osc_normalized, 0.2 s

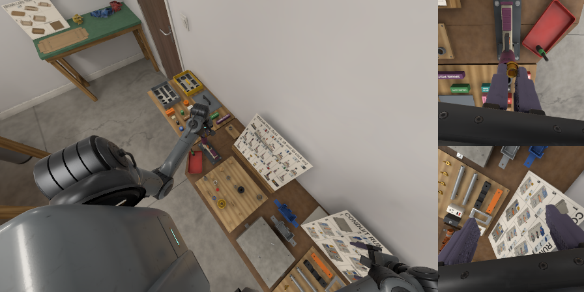R 511 -392 389, 0 0 -100, 74 67 0, 94. L 372 434 294, 0 0 -100, -99 17 0, 14. Base. Camera 195 48 1053, 24 33 -91, 81 -59 0

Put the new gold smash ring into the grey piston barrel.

[0.000, 0.000, 0.000, 0.000, 0.000, 0.000, -1.00, 0.043, 0.221, 0.047, -0.002, 0.003, 0.129, 0.85, 0.000, 0.000, 0.000]
